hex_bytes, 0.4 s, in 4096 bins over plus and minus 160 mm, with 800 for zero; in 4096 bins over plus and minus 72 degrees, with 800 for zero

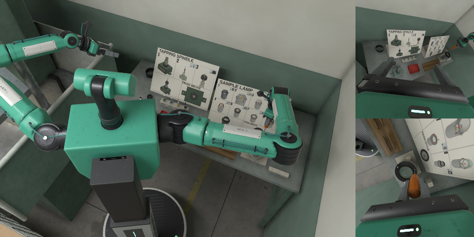R 463 1201 854, 0 100 -2, 60 1 80, 25. L -334 937 1098, 76 58 31, 53 -27 -80, 110. Base. Camera 2283, -1 81 59, 100 1 0

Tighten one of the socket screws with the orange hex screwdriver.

7FF8027E1800800800FFF800800800800800800000800800800
